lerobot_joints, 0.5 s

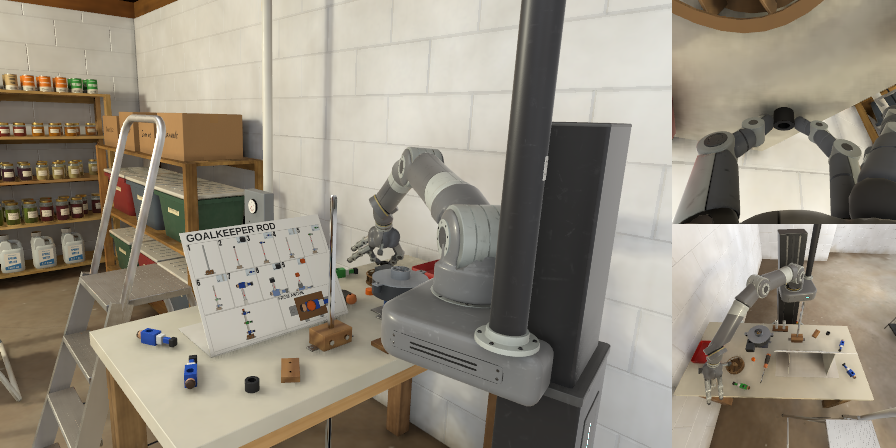R joints 46 71 4 48 -32 39 -62, 654 -642 27, 23 -45 -86, 92 39 5, 25, tips 0 -25 176, 30 125 157, 0 23 178, -30 125 157. Torso joints 713. Base. Camera -259 818 546, 60 -77 -22, -78 -62 2
{"j1.pos": 45.9, "j2.pos": 71.4, "j3.pos": 3.8, "j4.pos": 48.1, "j5.pos": -32.4, "j6.pos": 38.5, "j7.pos": -61.6, "grip.pos": 17, "thumb_x.pos": 0.0, "thumb_y.pos": -25.4, "thumb_z.pos": 175.9, "index_x.pos": 30.3, "index_y.pos": 124.5, "index_z.pos": 156.9, "middle_x.pos": 0.0, "middle_y.pos": 23.3, "middle_z.pos": 177.9, "ring_x.pos": -30.3, "ring_y.pos": 124.5, "ring_z.pos": 156.9, "t1.pos": 712.7, "forward.pos": 0.0, "left.pos": 0.0, "turn_left.pos": 0.0}

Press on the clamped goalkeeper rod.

{"j1.pos": 45.9, "j2.pos": 68.7, "j3.pos": 3.8, "j4.pos": 50.4, "j5.pos": -32.3, "j6.pos": 39.1, "j7.pos": -61.8, "grip.pos": 5, "thumb_x.pos": 0.0, "thumb_y.pos": -5.4, "thumb_z.pos": 167.9, "index_x.pos": 30.3, "index_y.pos": 109.7, "index_z.pos": 168.6, "middle_x.pos": 0.0, "middle_y.pos": -6.6, "middle_z.pos": 164.4, "ring_x.pos": -30.3, "ring_y.pos": 109.7, "ring_z.pos": 168.6, "t1.pos": 712.7, "forward.pos": -0.1, "left.pos": 0.0, "turn_left.pos": 0.0}
